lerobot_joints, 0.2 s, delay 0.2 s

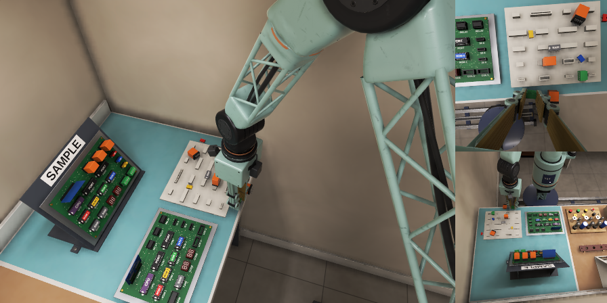R joints 35 32 124 0 24 -23, 530 -348 36, 0 0 -100, -20 -98 0, 27. Torso joints 28. Camera 388 162 907, 20 -60 -77, -95 -31 -1
{"j1.pos": 34.8, "j2.pos": 31.6, "j3.pos": 124.5, "j4.pos": -0.2, "j5.pos": 24.1, "j6.pos": -23.3, "grip.pos": 15, "t1.pos": 27.5}

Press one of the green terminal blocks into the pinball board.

{"j1.pos": 28.8, "j2.pos": 30.6, "j3.pos": 119.8, "j4.pos": -0.3, "j5.pos": 29.7, "j6.pos": -36.0, "grip.pos": 14, "t1.pos": 27.5}
